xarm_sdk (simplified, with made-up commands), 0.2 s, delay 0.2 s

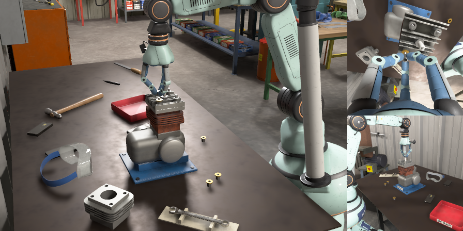R 377 247 279, 0 0 -100, -91 -42 0, 7, tips 0 -12 145, 10 5 145, -10 6 145. Base. Camera -63 1305 711, 32 -85 -41, -94 -35 0
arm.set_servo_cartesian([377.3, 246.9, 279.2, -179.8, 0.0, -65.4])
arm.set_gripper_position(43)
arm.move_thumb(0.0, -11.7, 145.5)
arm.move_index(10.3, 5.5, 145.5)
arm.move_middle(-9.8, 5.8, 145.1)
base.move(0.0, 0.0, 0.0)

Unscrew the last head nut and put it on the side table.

arm.set_servo_cartesian([377.2, 246.8, 285.6, -179.9, 0.0, -65.4])
arm.set_gripper_position(0)
arm.move_thumb(0.0, 1.7, 138.2)
arm.move_index(-5.7, -4.6, 134.4)
arm.move_middle(4.6, -3.1, 135.9)
base.move(-0.2, 0.1, 0.0)
